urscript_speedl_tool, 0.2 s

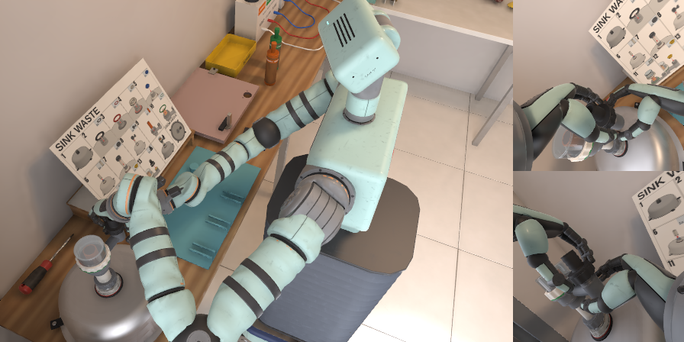R -276 835 475, -36 14 -92, -93 0 37, 47, tips 13 9 104, 18 70 105, 4 69 105. L -274 794 474, 1 100 -1, 96 -1 -30, 51, tips 13 -7 105, 20 -71 106, 6 -71 105. Base. Camera 1839, 5 77 63, 100 -6 0

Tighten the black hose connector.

speedl(in_tool([0.000, 0.000, 0.000, 0.00, 0.00, 0.00]), a=5) # right
rq_move(105) # right
set_thumb([0.000, 0.000, 0.000]) # right
set_index([0.000, 0.000, 0.000]) # right
set_middle([0.000, 0.000, 0.000]) # right
speedl(in_tool([0.000, -0.002, 0.001, -0.01, 0.01, -1.77]), a=5) # left
rq_move(94) # left
set_thumb([0.000, 0.000, 0.000]) # left
set_index([0.000, 0.000, 0.000]) # left
set_middle([0.000, 0.000, 0.000]) # left
set_base([0.000, 0.000, 0.00])
